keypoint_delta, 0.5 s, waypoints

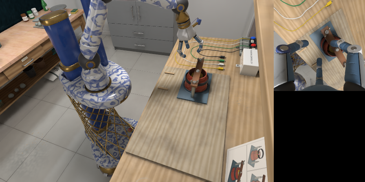R 219 536 814, 27 96 2, 8 0 -100, 67, tips 0 -42 145, 36 21 144, -36 21 144. Base. Camera 1572, -8 70 71, 99 12 0

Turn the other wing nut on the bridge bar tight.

R476497502511496532516496468t500484502i514508502m486508502 B500500500
